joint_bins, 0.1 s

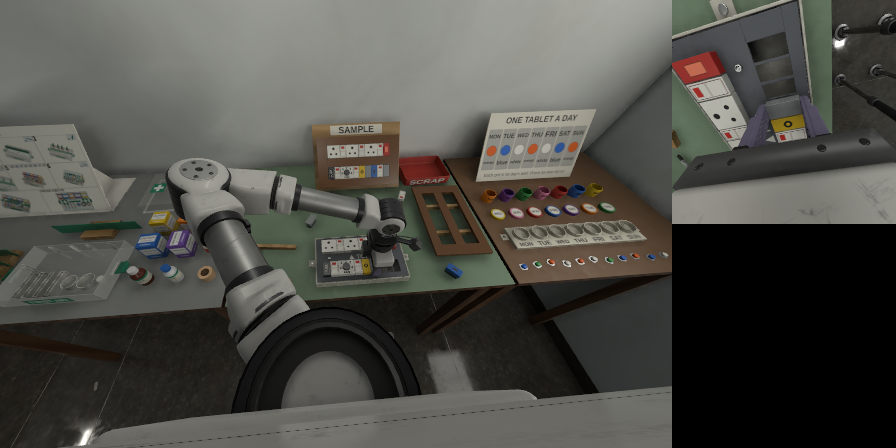R joints -39 97 107 134 97 74 -5, 544 -142 44, 0 1 -100, -100 0 0, 44. Torso joints 662. Base. Head -4 53. Camera 244 -5 645, 61 -5 -79, -8 -100 0

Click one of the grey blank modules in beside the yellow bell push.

129 128 129 128 130 128 127 79 128 128 128 128 128 128
